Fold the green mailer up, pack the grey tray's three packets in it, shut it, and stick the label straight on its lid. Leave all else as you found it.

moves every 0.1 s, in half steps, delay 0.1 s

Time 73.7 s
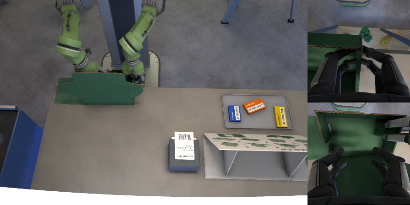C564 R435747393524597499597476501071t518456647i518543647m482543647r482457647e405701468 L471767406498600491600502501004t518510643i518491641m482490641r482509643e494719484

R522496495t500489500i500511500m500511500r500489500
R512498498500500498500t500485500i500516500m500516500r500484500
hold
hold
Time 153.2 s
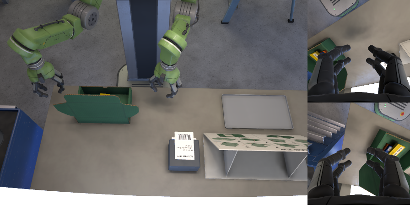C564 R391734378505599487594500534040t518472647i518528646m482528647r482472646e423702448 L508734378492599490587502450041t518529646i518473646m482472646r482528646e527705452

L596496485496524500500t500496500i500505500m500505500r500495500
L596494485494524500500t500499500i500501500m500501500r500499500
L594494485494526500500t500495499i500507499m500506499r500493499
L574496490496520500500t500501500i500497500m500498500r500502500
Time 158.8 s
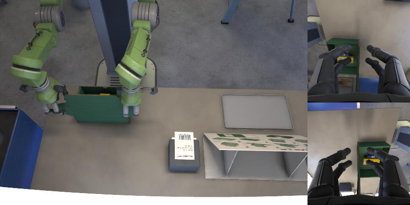C564 R405727358507600501503499600038t518473647i518527646m482527646r482473646e396690430 L474728356492600501502501400038t519527647i518474647m482473646r482526647e486685430

Rt500505500i500495500m500495500r500504500 Lt500495500i500505500m500505500r500495500
Rt500505500 Lt500495500i500505500
Rt500505500i500495500m500495500r500504500 Lt500495500i500505500m500505500r500495500
Rt501505500i500495500m500495500r500504500 Lt500495500i500505500m500505500r500495500
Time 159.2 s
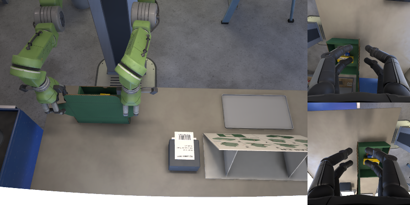C564 R405727358507600501503499600029t518478647i518523646m482523646r482477646e396690430 L474728356492600501502501400028t519522647i518478647m482477646r482522647e486685430

Rt501505500i500495500m500495500r500504500 Lt500495500i500505500m500505500r500495500
Rt500505500i500495500m500495500r500504500 Lt500495500i500505500m500505500r500495500
Rt500505500i500495500m500495500r500504500 Lt500495500i500505500m500505500r500495500
Rt500505500i500495500m500495500r500504500 Lt500495500i500505500m500505500r500495500
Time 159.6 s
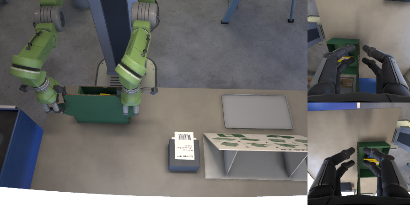C564 R405727358507600501503499600017t519484647i518517646m482517646r482481646e396690430 L474728356492600501502501400017t519516647i518484647m482483647r482517647e486685430

Rt500505500i500495500m500495500r500504500 Lt500495500i500506500m500505500r500495500
Rt500505500i500495500m500495500r500504500 Lt500495500i500506500m500505500r500495500
Rt500505500i500495500m500495500r500504500 Lt500495500i500506500m500505500r500495500
Rt500505500i500495500m500495500r500504501 Lt500495500i500506500m500505500r500495500
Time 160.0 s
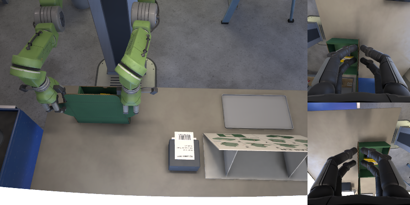C564 R405727358507600501503499600005t519490647i518511647m482512647r482486646e396690430 L474728356492600501502501400004t519510647i518490647m482488647r482511647e486685430

Rt500505500i500495500m500495500r500504501 Lt500495500i500505500m500505500r500495500
Rt500499500i500498500m500495500r500505500 Lt500499500i500503499m500501500r500499500
Ri500500499m500499500r500506500 Lt500489494i500517491m500515492r500486492
Rt500499499i500500499m500500499r500506499 Lt500479487i500530480m500529482r500472482
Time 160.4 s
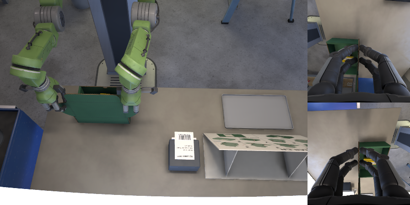C564 R405727358507600501503499600001t519492648i518509647m482508647r482490647e396690430 L474728356492600501502501400000t519508648i518492648m482491647r482508647e486685430

Rt500507497i500492497m500492496r500507497 Lt500472482i500538472m500536474r500464474
Rt500518492i500477489m500476488r500521488 Lt500474483i500537473m500535476r500466476
Rt500526485i500465478m500464477r500533478
Rt500527483i500463474m500462473r500536474 Lr500467477
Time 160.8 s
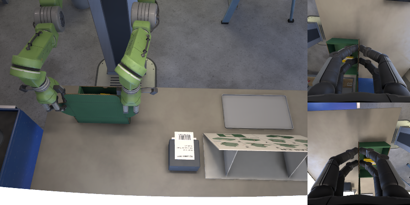C564 R405728358507600501503499600000t519494646i518507646m482507646r482493646e396690430 L473728356493600501502501400000t519506646i518494646m482493645r482505645e486685430

Ri500463474
Rm500463474r500535475
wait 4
R498496504
hold
hold
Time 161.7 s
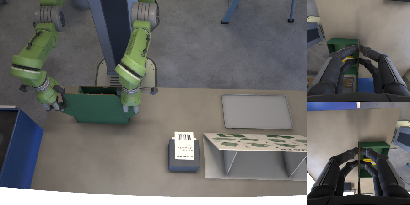C564 R405727358507600501503499600000t519495646i518507646m482506646r482493646e396690430 L473728356492600501502501400000t519506646i518494646m482493645r482505645e486685430

hold
R500498508498516498500 L502498508498486502500
R500498514498530496500 L500498514496472502500
R501498518498534496500 L501498518496466504500
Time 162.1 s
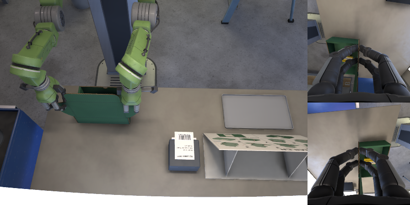C564 R405727358508600500511500599000t519495646i518507646m482506646r482493646e396690431 L474728357492600500509501400000t518506646i518494646m482493645r482505645e486686431

R501498518496536496500 L499498518498464504500
R503498516496536496500 L499500518498464504500
R503500516498536496500 L499500516498466506500
R504500514500536494500 L496500514498466506500
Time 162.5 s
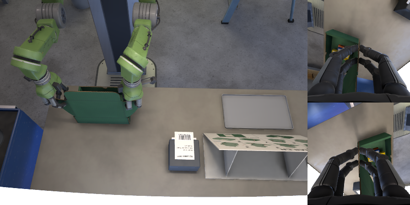C564 R405727362509599495536502593000t519494646i518507646m482506646r482494646e395692437 L473728360490599495534499406000t518506646i518494646m482493646r482505645e487690435

R504500514498536494500 L496500514498464506500
R504500514498536494500 L494500514500464506500
R507500516498536494500 L495500516500464506500
R506498514498536492500r500534476 L494500514498466506500
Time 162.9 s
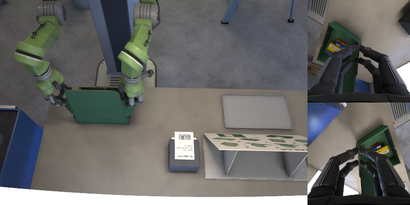C564 R406728364510599491560501580000t519495646i518507646m482506646r482494646e395693441 L472728363488599492558500418000t518506646i518494646m482493646r482505645e487694439

R506500514500534492500 L494502514498466506500
R508500512500534494500 L492500512500464506500r500468478
R508500510502536494500 L492500510502464506500
R508498508502536494500 L492500508504466506500
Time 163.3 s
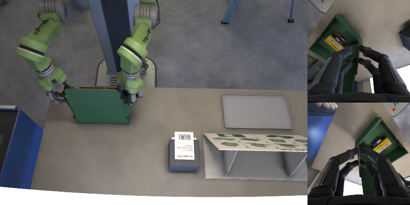C564 R408728366511599488579499561000t519495646i518507646m482506646r482494646e395694446 L471728365488598488577502437000t518506646i518494646m482493646r482505645e487698442

R508498508502536494500 L492500506504466506500
R510498508502536494500 L490498506502466506500
R510498508504534494500m500462473r500534477 L490498508502464504500
R510498506504534496500 L490498506504464504500
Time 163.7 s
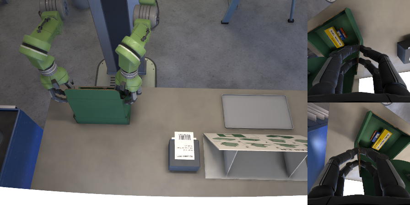C564 R410728368511598486592494538000t519495646i518507646m482506646r482494646e396693448 L469728366487598487591506459000t518506646i518494646m482493646r482505645e486700443

R510498506502536496500 L490498504504466504500
R510498504502536496500e502500504 L490498504502466504500e496496502
R512498504504534496500 L490498504502466504500
R512498504504534496500 L490498504504466504500
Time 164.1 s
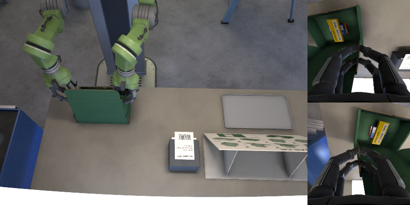C564 R412728368510599486599492512000t519495646i518507646m482506646r482494646e396693449 L467728366489598486598509484000t518506646i518494646m482493646r482505645e485701443

R510500506500534496500 L490500506502468504500
R508502514490524496500e499498534 L492504514490478504500
R505508524480514497500e494514562 L497510528476488503500e503522522
R503512536470506499500 L499514538468496501500
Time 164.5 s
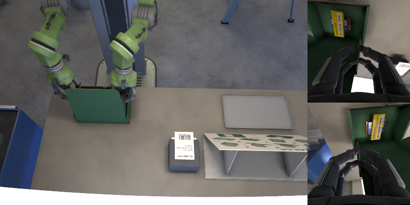C564 R414729369509598481599489491000t519495646i518507646m482506646r482494646e397692453 L465729368490598481599511503000t518506646i518494646m482493646r482505645e484703446

R501516540466502501500 L501518542464500501500
R501520538464500501500 L501522540464500501500
R501524534464500499500 L501526534464500501500
R501528532464500499500 L501530530464500501500
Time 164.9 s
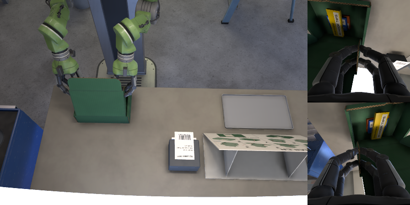C564 R414732377508590456599488493000t519495646i518507646m482506646r482494646e394701472 L465733376490589456599512502000t518506646i518494646m482493646r482505645e487714465

R501528530464500501500 L501530530464500501500r500469480
R501530528464500501500 L501532530464500501500
R501532528464500499500 L501534528464500501500
R501534526464500499500 L501536524464500501500
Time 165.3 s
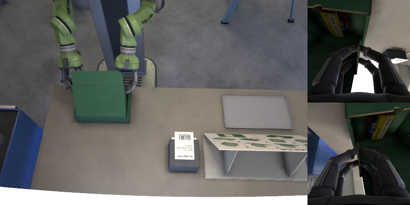C564 R414738382507575434599487496000t519495646i518507646m482506646r482494646e389707493 L465739381489575434599513498000t518506646i518494646m482493646r482505645e493719488

R501536522464500499500 L501538522464502501500
R501538518462500499500 L503540518464502501500
R499538516462502501500i500463473m500462472r500533478 L503542516464500501500
R498540514464502501500 L502542514464498501500
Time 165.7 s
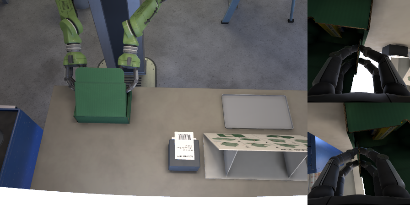C564 R414745386507554416599487500000t519495646i518507646m482506646r482494646e382708509 L466745385488555417599513495000t518506646i518494646m482492646r482505645e501718506

R500538510466500499500 L500540514466500501500m500536475
R502524506478498497500 L498528510478502501500
R502510502
hold
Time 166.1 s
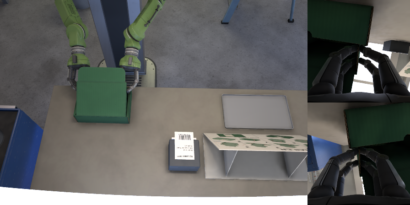C564 R414750388507537407599488503000t518495646i518507646m482506646r482494646e376711514 L465750387488537408599513492000t518505645i518494646m482493646r482505645e507716512

hold
R500496494512502500500t500520489i500470482m500470481r500526485 L502502496510500500500t501480489i500530482m500528483r500475486
R500486492520502499500t500507497i500489495m500489495r500510496 L502492494518500499500t500493497i500511495m500510495r500491496
R502478490522500499500t500499500i500501500m500499500r500499500 L502484494520502497500t500501500i500499500m500500501r500501500
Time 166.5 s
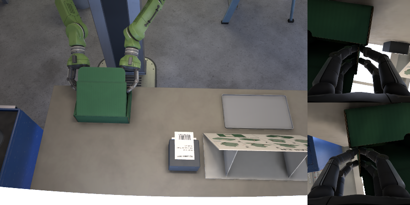C564 R414750388507542410599488502000t518494646i518507646m482506647r482494646e377710513 L466750386488541410599513493000t518506646i518493646m482492646r482505645e507716512

R500476492520498499500t500500499i500500499m500499500 L500482496520502497500t499500500i500500499m500501500
R500478494518498499500t500500499i500500499m500500499 L500484496518502499500t500500499i500500499m500501500
R500480500518500501500t500502499m500499499 L500484498518502499500t500498499m500502499
R503482522524500501500t500499499i500503500m500502499r500498499e504498494 L500484510520500497500t500501499i500498500m500498499r500502500
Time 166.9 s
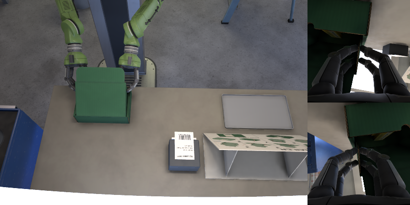C564 R414745387507555417599488501001t518491647i518508646m482508647r482491646e380708511 L466746386487553416599513493001t518509646i518492646m482490647r482507646e504717509

R499482542530500501500t500499499i500504500m500504499e498502500 L501484524522500497500t500502499i500496500r500503500
R488482546532500503500t500492499i500509500m500510499r500491499e506502500 L505484542526500497500t501509499i500491500m500491499r500511500
R473486541536500503500t500485499i500513500m500514500r500486500e520500493 L514484550530500495500t501505500i500496500m500497500r500505500e496498496
R459486525536500505500t500485500i500512501m500513501r500487501 L537484537532500495500t501508500i500493500m500493500r500508500
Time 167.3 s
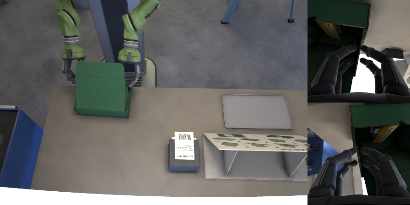C564 R412742395507571430599490499012t518486646i518514646m482514646r482487645e381708511 L467743393489568427599511495012t518514645i518487646m482486646r482513646e503716508

R446486512536500505500t500497501i500503501m500503501r500497501 L563484516534500495500t500504501r500505501
R442486504536500505500t500498501i500504500m500504500r500496501 L574482508534500493500t500509501i500490501m500490501r500510501
R442488500536498505500t500497501i500505500m500504500r500495501 L568486506530500493500t500503501i500495501m500495501r500505501
R454488490530490503500t500490500i500511500m500511499r500489500 L532500511516500495500t500507500i500492500m500492500r500508500
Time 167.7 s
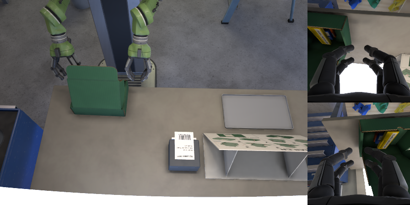C564 R401739399505587452600493497029t518477646i518522647m482524647r482478647e389707504 L479740398491583446600508497027t518522646i518479647m482479646r482521647e495717503

R465488477524482499500t500498500i500503500m500504499r500497500 L493516516502500498500t500502500i500497500m500497500r500503500
R471486473520478497500t500496500i500505500m500506499r500495500 L475524521496500498500t500507500i500493500m500492500r500507500
R473484471520476497500t500498500i500503500r500497500 L471524523494498498500t500502500i500497500m500497500r500503500
R475486471520476497500t500491500i500509500m500509500r500491500 L471522523492498498500t500507500i500493500m500493500r500507500
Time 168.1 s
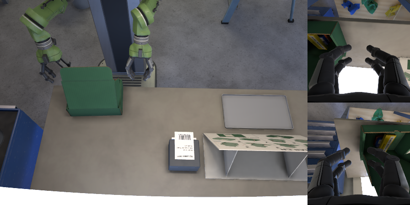C564 R394737395511594469599491510043t518471647i518529647m482532646r482471647e393705488 L478744401493585448600507497038t518527647i518473647m482473647r482527647e495716504

R475486469518478497500t500497500i500503500m500503500r500497500 L471524521492500498500t500502500i500497500m500498500r500502500
R477488469518478497500t500494500i500506500m500506500r500494500 L471524521494500498500t500507500i500493500m500493500r500507500
R481488467518478497500t500497500i500503500m500502500r500497500 L471524521494500500500t500502500i500498500m500497500r500503500
R489490464516478497500t500492500i500508500m500508500r500492500 L469524521492500500500t500507500i500493500m500492500r500508500
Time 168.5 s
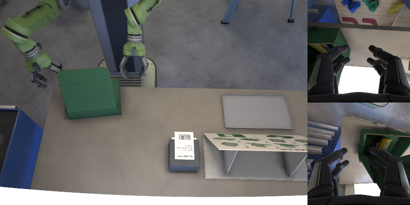C564 R389734388518597485596486526055t518464647i518535647m482539646r482465647e391699471 L472749406494582443600505498050t518533647i518468647m482467647r482532647e502715510

R497492460512480496500t500498500i500503500m500501500r500497500 L469524523492500498500t500502500i500497500m500497500r500503500
R509496456510480494500t500494500i500507500m500505500r500493500 L471524523494500498500t500507500i500492500m500493500r500507500
R516498449510482494500t500497500i500503500m500501500r500497500 L471524523494500500500t500502500i500497500m500498500r500502500
R522498447508482496500t500492500i500508500m500506500r500492500 L471524521494500500500t500507500i500493500m500493500r500507500
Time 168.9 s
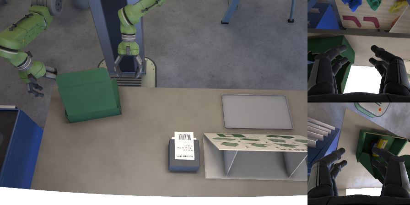C564 R389733379523597498589479539067t518458647i518541647m482544646r482459647e388693455 L465754410495579439600504498061t518538647i518462647m482461647r482538647e512714511

R524498447506482494500t500498500i500503500m500501500r500497500 L469526519494500500500t500511500i500489500m500489500r500511500
R526500447506484494500t500494500i500507500m500507500r500493500 L458530505t500516500i500484500m500484500r500516500
R526500445506484494500t500498500i500503500m500503500r500497500 L448534494498502500500
R524498445506484494500t500492500i500508500m500508500r500492500 L439538482
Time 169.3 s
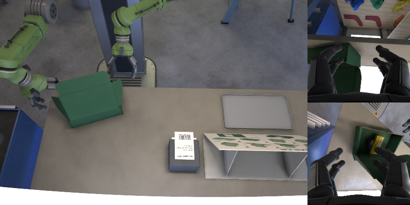C564 R395733367527596508582473549079t518453647i518547647m482548647r482453647e387687439 L457760412496577436600504498087t518552647i518449647m482449647r482550647e518715505

R524498445506484494500t500498500i500502500m500502500r500498500 L439536478
R528500447506484494500t500493500i500507500m500506500r500493500 L461522485
R532498453504484494500t500490500i500510500m500510500r500490500 L486506496
R549498468502488496500t500487500i500516500m500515500r500484500
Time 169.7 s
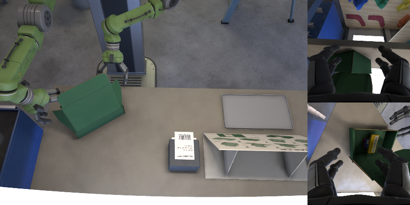C564 R400733355531594518574465558091t518446647i518553647m482554647r482447647e387680423 L446767408496577436600503497095t518555647i518445647m482445647r482555647e511719495

R566498484500494498500t500488500i500514500m500514500r500486500
R580498495t500490499r500491499e536504493
R588498503t500494500e540510499
R590500507t500498500e542508501 Le498504500
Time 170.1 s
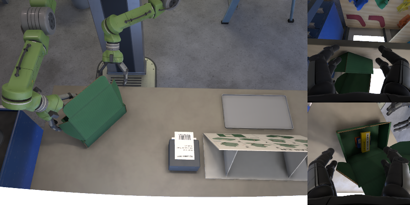C564 R415733351531593520571464561122t518431647i518569647m482569647r482431647e393677416 L447767409495577436600504497095t518555647i518445647m482445647r482555647e511719495

R590498507e540500501
R590498507t500501500e542498497 Le498496500
R584498507
R554498504
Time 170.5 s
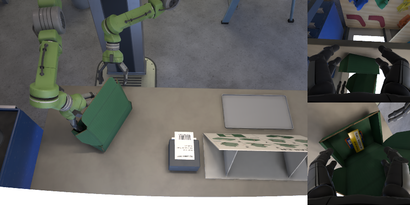C564 R435733352531593520571464561123t518430647i518569647m482569647r482431646e402678416 L447767408495577436600504497095t518555647i518445647m482445647r482555647e511720495

hold
hold
hold
hold
